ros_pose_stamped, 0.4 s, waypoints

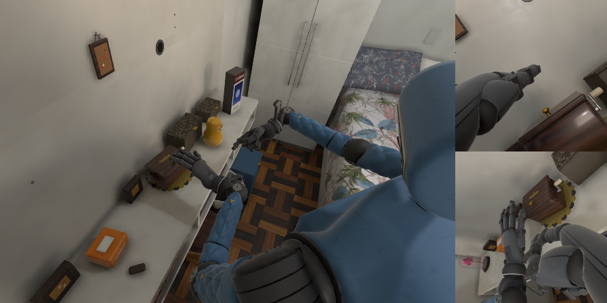R 533 -19 218, -74 68 -5, 59 61 -52, 0, tips 35 77 95, 30 110 120, 6 40 65, -13 38 59. L 595 201 107, 63 44 -64, -53 -37 -77, 22, tips 65 -95 81, 32 -136 104, 6 -133 117, -21 -134 106. Camera -24 395 823, 64 -36 -68, -42 -90 9
right_pose: {position: {x: 0.5326, y: -0.0186, z: 0.2182}, orientation: {x: -0.436, y: -0.577, z: -0.066, w: 0.688}}
right_gripper: {position: 0.0000}
right_thumb: {thumb_x: 0.0353, thumb_y: 0.0773, thumb_z: 0.0948}
right_index: {index_x: 0.0296, index_y: 0.1104, index_z: 0.1205}
right_middle: {middle_x: 0.0056, middle_y: 0.0400, middle_z: 0.0646}
right_ring: {ring_x: -0.0131, ring_y: 0.0380, ring_z: 0.0594}
left_pose: {position: {x: 0.5948, y: 0.2006, z: 0.1073}, orientation: {x: -0.803, y: 0.420, z: -0.196, w: 0.375}}
left_gripper: {position: 0.0224}
left_thumb: {thumb_x: 0.0653, thumb_y: -0.0953, thumb_z: 0.0805}
left_index: {index_x: 0.0324, index_y: -0.1358, index_z: 0.1045}
left_middle: {middle_x: 0.0056, middle_y: -0.1326, middle_z: 0.1171}
left_ring: {ring_x: -0.0208, ring_y: -0.1341, ring_z: 0.1056}

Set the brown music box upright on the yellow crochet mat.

right_pose: {position: {x: 0.5328, y: -0.0185, z: 0.2181}, orientation: {x: -0.436, y: -0.577, z: -0.066, w: 0.687}}
right_thumb: {thumb_x: 0.0358, thumb_y: 0.0774, thumb_z: 0.0954}
right_index: {index_x: 0.0293, index_y: 0.1101, index_z: 0.1206}
right_middle: {middle_x: 0.0056, middle_y: 0.0399, middle_z: 0.0653}
right_ring: {ring_x: -0.0129, ring_y: 0.0380, ring_z: 0.0593}
left_gripper: {position: 0.0000}
left_thumb: {thumb_x: 0.0365, thumb_y: -0.0774, thumb_z: 0.0954}
left_index: {index_x: 0.0293, index_y: -0.1081, index_z: 0.1213}
left_middle: {middle_x: 0.0056, middle_y: -0.0398, middle_z: 0.0689}
left_ring: {ring_x: -0.0129, ring_y: -0.0377, ring_z: 0.0612}
